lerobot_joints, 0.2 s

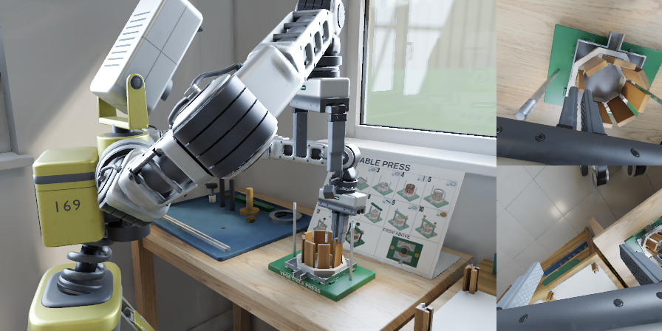R joints 147 62 -108 104 -55 115 -134, 330 -301 404, 0 0 -100, 0 100 0, 110. L joints 88 -1 -91 45 -86 89 -108, 542 -9 121, -8 -4 -100, -42 91 0, 7. Torso joints 347. Base. Camera 42 -881 535, 28 93 -22, 96 -29 -2
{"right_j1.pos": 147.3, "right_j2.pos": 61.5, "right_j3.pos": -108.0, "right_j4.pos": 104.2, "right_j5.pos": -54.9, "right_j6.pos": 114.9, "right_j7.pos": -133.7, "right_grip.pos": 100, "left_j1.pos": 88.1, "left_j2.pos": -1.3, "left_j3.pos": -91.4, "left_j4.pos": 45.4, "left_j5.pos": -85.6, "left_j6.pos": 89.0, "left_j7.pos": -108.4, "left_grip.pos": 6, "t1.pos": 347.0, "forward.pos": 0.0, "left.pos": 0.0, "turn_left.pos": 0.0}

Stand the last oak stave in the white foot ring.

{"right_j1.pos": 147.3, "right_j2.pos": 61.5, "right_j3.pos": -108.0, "right_j4.pos": 104.2, "right_j5.pos": -54.9, "right_j6.pos": 114.9, "right_j7.pos": -133.7, "right_grip.pos": 100, "left_j1.pos": 88.2, "left_j2.pos": -0.1, "left_j3.pos": -92.3, "left_j4.pos": 49.6, "left_j5.pos": -87.1, "left_j6.pos": 87.4, "left_j7.pos": -105.5, "left_grip.pos": 0, "t1.pos": 347.0, "forward.pos": 0.0, "left.pos": 0.0, "turn_left.pos": 0.0}
